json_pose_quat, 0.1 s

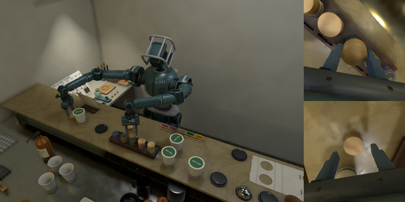R 515 -564 62, -1 0 -100, -94 -33 1, 66. L 557 45 123, 18 12 -98, 50 -86 -1, 48. Base. Camera 1341 615 1063, -72 -38 -58, -46 89 -2
{"right": {"position": [0.515, -0.564, 0.062], "rotation": [0.002, 0.816, -0.578, -0.006], "gripper": 0.066}, "left": {"position": [0.557, 0.045, 0.123], "rotation": [0.035, -0.960, -0.258, -0.102], "gripper": 0.048}, "base": [0.000, 0.000, 0.000]}

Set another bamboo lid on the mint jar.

{"right": {"position": [0.514, -0.563, 0.063]}, "left": {"position": [0.558, 0.045, 0.114], "rotation": [0.034, -0.960, -0.259, -0.105], "gripper": 0.040}}
